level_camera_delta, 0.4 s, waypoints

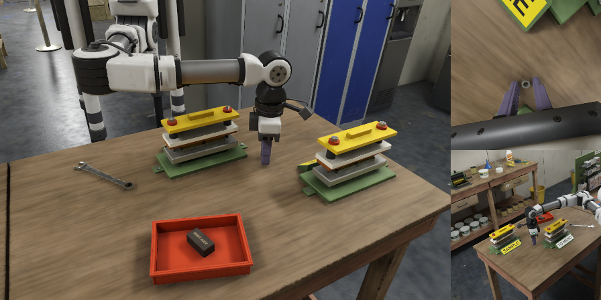R 106 467 693, 0 100 -1, -6 -1 -100, 25. Base. Camera 1343, 1 55 84, 100 -1 0

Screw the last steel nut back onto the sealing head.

R500503500500499500484 B500500500
